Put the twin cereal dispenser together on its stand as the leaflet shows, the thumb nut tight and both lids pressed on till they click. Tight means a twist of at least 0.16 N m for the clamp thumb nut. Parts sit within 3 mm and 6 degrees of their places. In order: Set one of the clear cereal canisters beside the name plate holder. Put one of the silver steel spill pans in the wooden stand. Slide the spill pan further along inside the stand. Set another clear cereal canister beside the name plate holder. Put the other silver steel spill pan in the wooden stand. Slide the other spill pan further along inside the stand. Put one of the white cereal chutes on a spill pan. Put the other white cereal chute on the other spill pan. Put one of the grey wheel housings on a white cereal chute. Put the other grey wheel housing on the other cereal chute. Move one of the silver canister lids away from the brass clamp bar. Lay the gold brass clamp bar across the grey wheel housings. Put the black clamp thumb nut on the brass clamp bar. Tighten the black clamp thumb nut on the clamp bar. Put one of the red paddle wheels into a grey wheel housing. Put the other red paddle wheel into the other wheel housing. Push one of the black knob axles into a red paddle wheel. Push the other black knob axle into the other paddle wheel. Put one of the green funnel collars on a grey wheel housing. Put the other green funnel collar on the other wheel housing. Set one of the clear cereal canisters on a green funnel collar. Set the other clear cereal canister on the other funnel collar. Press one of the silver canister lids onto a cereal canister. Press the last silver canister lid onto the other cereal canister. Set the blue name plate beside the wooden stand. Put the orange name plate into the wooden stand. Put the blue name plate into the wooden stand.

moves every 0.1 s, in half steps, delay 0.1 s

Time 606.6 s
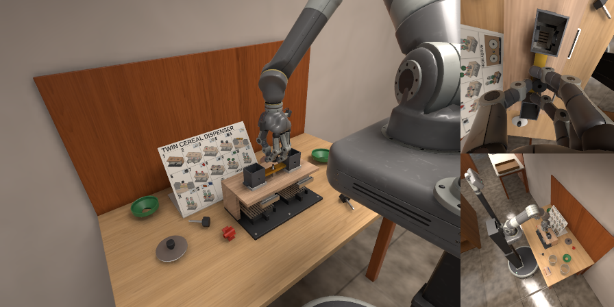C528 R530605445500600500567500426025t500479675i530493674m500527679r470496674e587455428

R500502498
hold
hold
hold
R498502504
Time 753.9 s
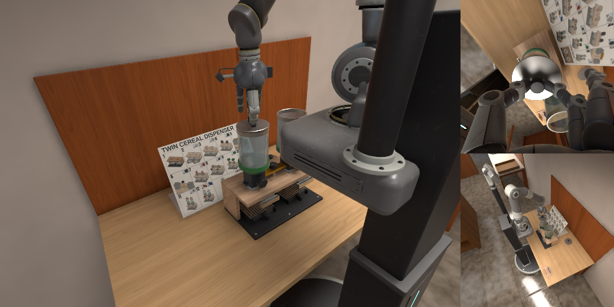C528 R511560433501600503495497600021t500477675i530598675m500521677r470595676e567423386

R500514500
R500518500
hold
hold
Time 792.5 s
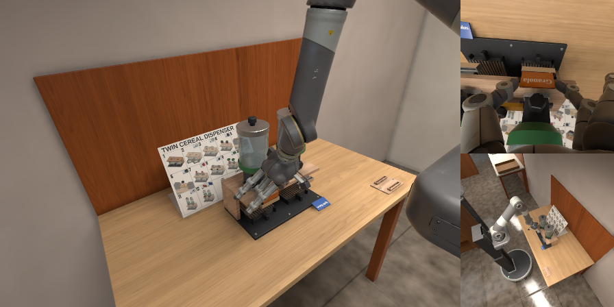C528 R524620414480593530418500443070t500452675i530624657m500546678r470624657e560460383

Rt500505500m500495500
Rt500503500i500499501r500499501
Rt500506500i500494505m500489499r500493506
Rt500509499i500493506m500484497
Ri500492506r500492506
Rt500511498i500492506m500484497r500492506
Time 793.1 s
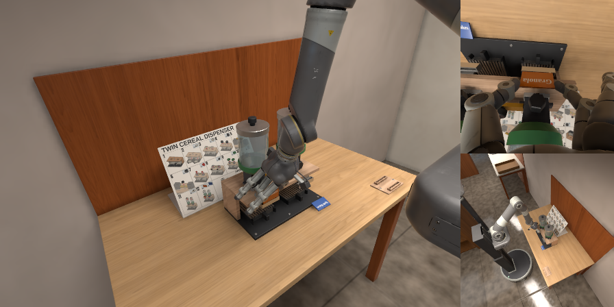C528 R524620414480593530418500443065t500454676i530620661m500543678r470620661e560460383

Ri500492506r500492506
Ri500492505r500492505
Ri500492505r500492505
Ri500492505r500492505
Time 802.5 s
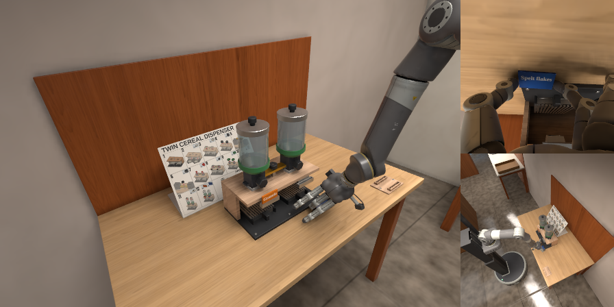C528 R577656438472586543416500445070t500450676i530625657m500543678r470624657e618501395

Rt500503500i500499501m500497500r500499501
Rt500505499i500495504m500492499r500495504
Rt500508499i500493506m500487498r500493506
Ri500492506m500488498r500492506
Rt500510499i500492506m500488498r500492506
Ri500492506r500492506
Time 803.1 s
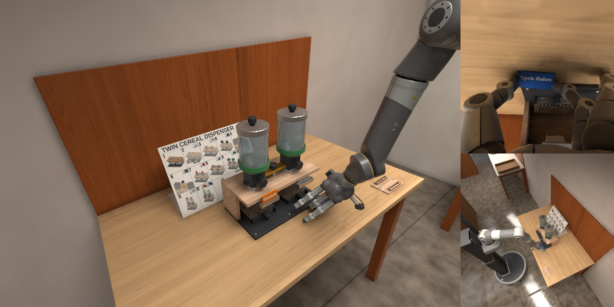C528 R577656438472586543416500445065t500452676i530617663m500540678r470617663e618501395

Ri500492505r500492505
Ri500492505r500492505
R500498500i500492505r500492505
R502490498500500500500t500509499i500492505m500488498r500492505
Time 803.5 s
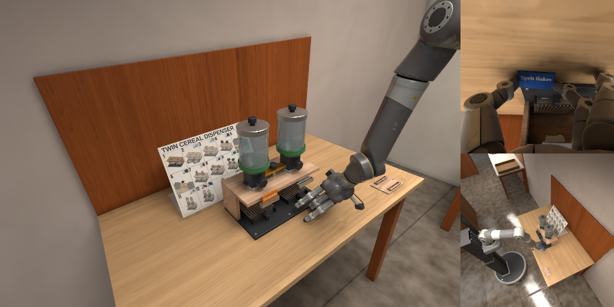C528 R577656438472586543416500445065t500452676i530611667m500540678r470608669e618501395

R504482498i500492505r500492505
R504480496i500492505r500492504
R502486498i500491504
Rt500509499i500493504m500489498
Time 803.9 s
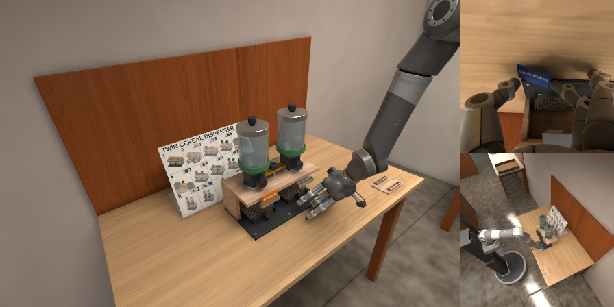C528 R578652438472586543416500445053t500457675i530601673m500533677r470598675e619498395

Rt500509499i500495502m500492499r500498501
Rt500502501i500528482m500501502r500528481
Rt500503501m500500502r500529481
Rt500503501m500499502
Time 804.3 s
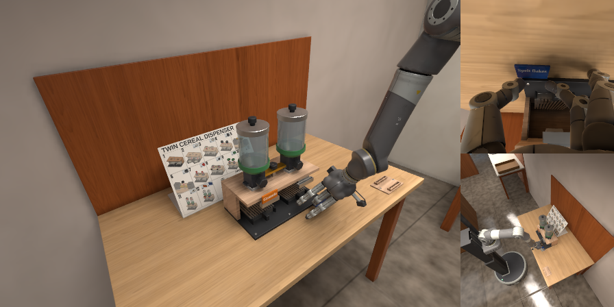C528 R578652438472586543416500445040t500464675i530611668m500527677r470610668e619497394

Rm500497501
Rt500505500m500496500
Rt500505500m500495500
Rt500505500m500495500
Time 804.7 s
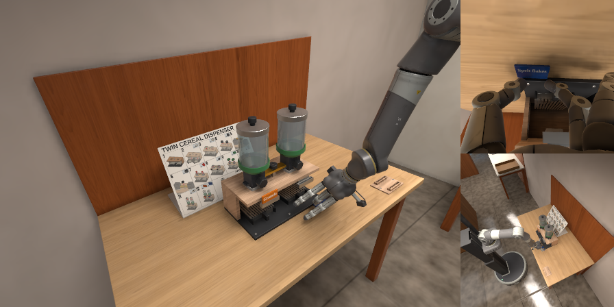C528 R578652438472586543416500445033t500468676i530623658m500524678r470624657e619497394

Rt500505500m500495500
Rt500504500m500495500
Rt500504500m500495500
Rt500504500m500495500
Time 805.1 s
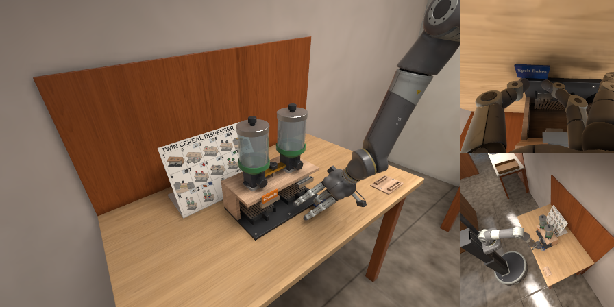C528 R578652438472586543416500445022t500473676i530623658m500518678r470625657e619497394

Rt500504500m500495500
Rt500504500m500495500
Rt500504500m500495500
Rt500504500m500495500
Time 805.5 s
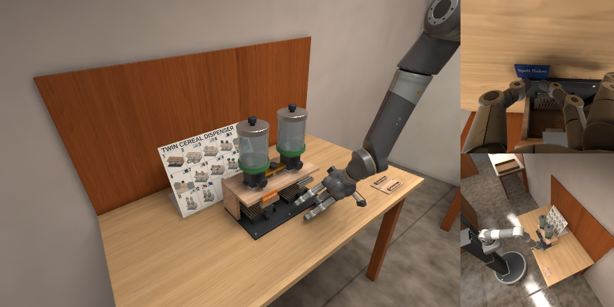C528 R578652438472586543416500445012t500477676i530623658m500512678r470625657e619497394

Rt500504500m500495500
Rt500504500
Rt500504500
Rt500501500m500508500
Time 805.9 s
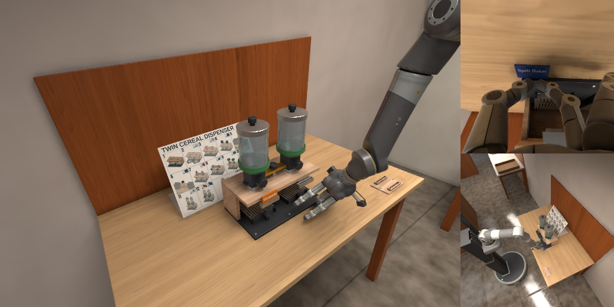C528 R578652438472586543416500445002t500482676i530623658m500507678r470625657e619497394

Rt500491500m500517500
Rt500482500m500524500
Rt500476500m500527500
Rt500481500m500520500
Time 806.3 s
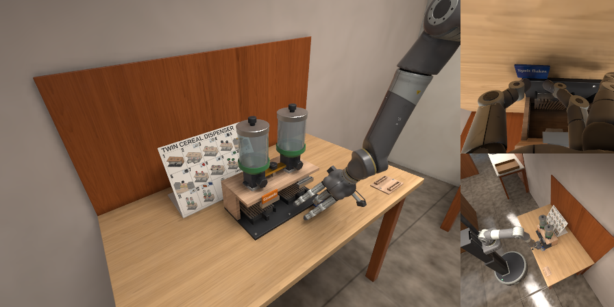C528 R578652438472586543416500445030t500472676i530623658m500526678r470625657e619497394

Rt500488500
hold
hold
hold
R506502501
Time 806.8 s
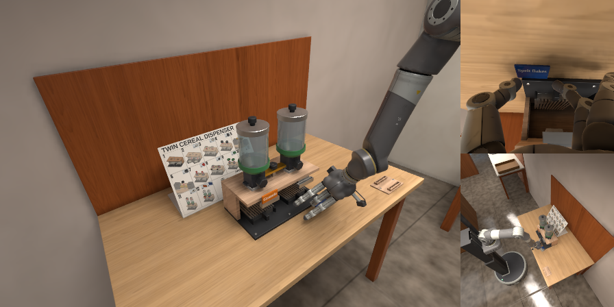C528 R578652438472586543416500445061t500457676i530623658m500541678r470625657e619497394

R512506501498498500500
R512508501
R508508501
R502508500
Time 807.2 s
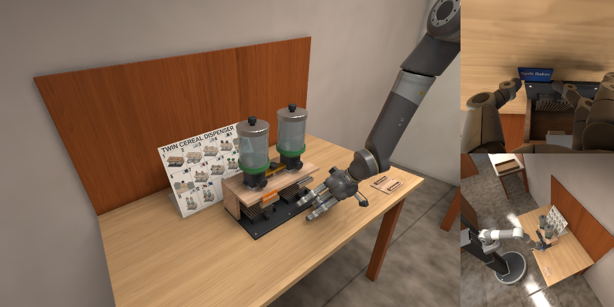C528 R580654438472586541417499445061t500457676i530623658m500541678r470625657e621498395

R500510500
R500510500
R500510500
hold
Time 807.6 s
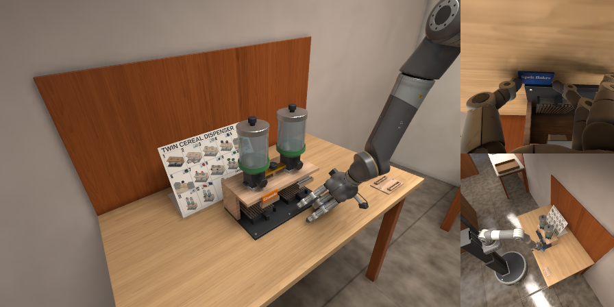C528 R580656438472586542417499445061t500457676i530623658m500541678r470625657e621500395

hold
hold
Rt500503500m500496500
Rt500512500m500488500
Rm500488500
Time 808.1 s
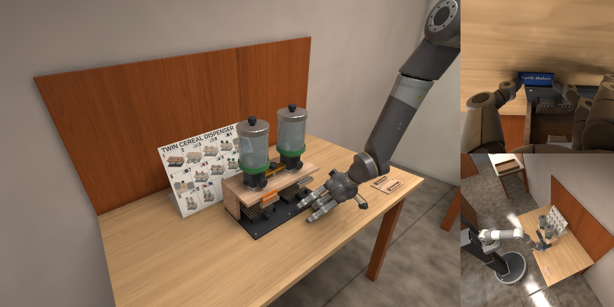C528 R580656438472586542417500445061t500457676i530623658m500541678r470625657e621501395

Rt500512500m500488500
Rt500512500m500487500
Rt500501500m500497499
Rt500505498i500499500m500491497r500497503
